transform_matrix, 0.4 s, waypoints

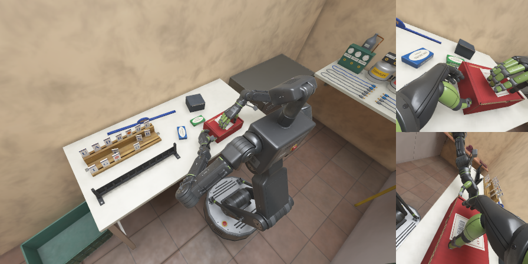R 332 -18 98, -6 15 -99, -8 98 16, 96, tips 15 -12 123, 21 104 125, 4 106 125, -13 107 122, -28 104 102. L 344 113 59, 14 -88 -45, -99 -16 0, 54, tips 15 -12 124, 21 -81 125, 4 -81 126, -12 -82 122, -28 -84 109. Base. Camera -223 704 1087, 48 -40 -78, -56 -82 8
right matrix: -0.995 -0.083 -0.060 0.332 -0.092 0.984 0.151 -0.018 0.047 0.156 -0.987 0.098; gripper: 0.096; thumb: 0.015 -0.012 0.123; index: 0.021 0.104 0.125; middle: 0.004 0.106 0.125; ring: -0.013 0.107 0.122; little: -0.028 0.104 0.102
left matrix: 0.069 -0.987 0.144 0.344 -0.443 -0.160 -0.882 0.113 0.894 -0.003 -0.449 0.059; gripper: 0.054; thumb: 0.015 -0.012 0.124; index: 0.021 -0.081 0.125; middle: 0.004 -0.081 0.126; ring: -0.012 -0.082 0.122; little: -0.028 -0.084 0.109
base: 0.000 0.000 0.000

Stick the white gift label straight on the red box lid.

right matrix: -0.995 -0.083 -0.060 0.332 -0.092 0.984 0.151 -0.019 0.047 0.156 -0.987 0.098; index: 0.021 0.106 0.124
left matrix: 0.069 -0.987 0.144 0.342 -0.443 -0.160 -0.882 0.113 0.894 -0.003 -0.449 0.060; middle: 0.004 -0.082 0.126; little: -0.027 -0.084 0.109
